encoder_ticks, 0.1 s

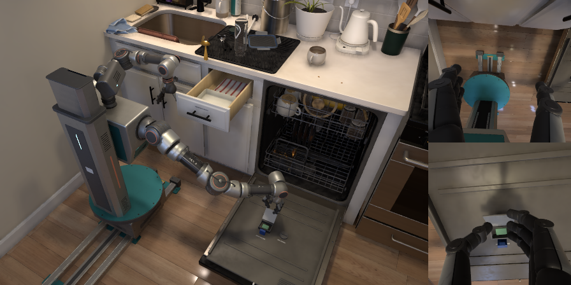R joints -13 60 26 47 -119 78 -140, 291 -813 262, 0 0 -100, 0 -100 0, 24, tips 0 -22 144, 23 21 146, 0 20 146, -23 21 146. L joints 104 1 -84 88 -76 97 -1, 405 -90 661, 0 0 -100, 0 -100 0, 126, tips 0 76 145, 23 -74 147, 0 -74 147, -23 -74 147. Torso joints 238. Base. Camera -863 -1103 1801, 64 37 -67, 49 -87 -1
1896,2731,2344,2584,699,2931,452,24,0,-22,144,23,21,146,0,20,146,-23,21,146,3231,2061,1093,3052,1181,3148,2032,126,0,76,145,23,-74,147,0,-74,147,-23,-74,147,238,0,0,2048

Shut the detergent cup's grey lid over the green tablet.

2067,2721,2265,2498,624,2939,434,20,0,-21,145,23,19,146,0,19,146,-23,19,146,3230,2062,1093,3052,1181,3147,2032,126,0,76,145,23,-74,147,0,-74,147,-23,-74,147,239,0,0,2048
